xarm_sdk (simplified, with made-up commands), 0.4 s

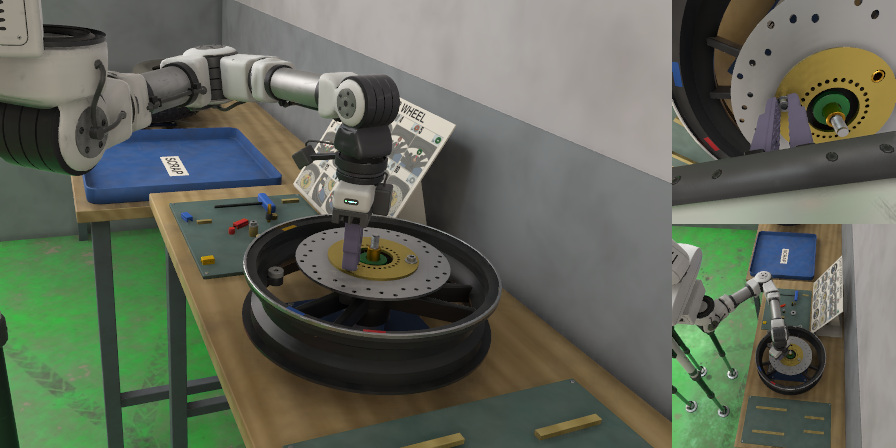R 611 -76 138, 0 0 -100, 56 83 0, 11. Base. Camera 249 -801 541, 38 83 -40, 92 -38 8
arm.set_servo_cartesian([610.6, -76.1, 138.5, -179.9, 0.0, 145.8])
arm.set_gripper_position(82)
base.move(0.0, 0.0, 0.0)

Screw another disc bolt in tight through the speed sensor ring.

arm.set_servo_cartesian([612.2, -75.8, 138.5, -180.1, 0.1, 123.8])
arm.set_gripper_position(197)
